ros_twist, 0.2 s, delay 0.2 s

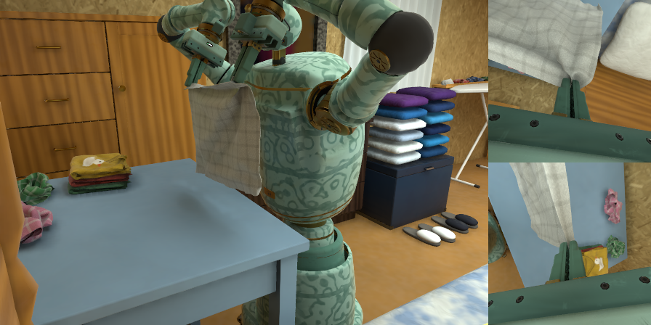R 393 -25 1124, 49 17 -86, 87 1 49, 2. L 394 230 1152, 49 1 -87, -7 100 -2, 2. Base. Camera 748 876 1204, -47 -83 -30, -87 50 -1

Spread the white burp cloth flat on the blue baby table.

right_twist: {linear: {x: 0.045, y: 0.001, z: -0.110}, angular: {x: -0.07, y: 0.11, z: -0.05}}
right_gripper: {position: 0.000}
left_twist: {linear: {x: 0.048, y: 0.003, z: -0.126}, angular: {x: 0.00, y: 0.12, z: 0.00}}
left_gripper: {position: 0.000}
cmd_vel: {linear: {x: 0.000, y: 0.000}, angular: {z: 0.00}}
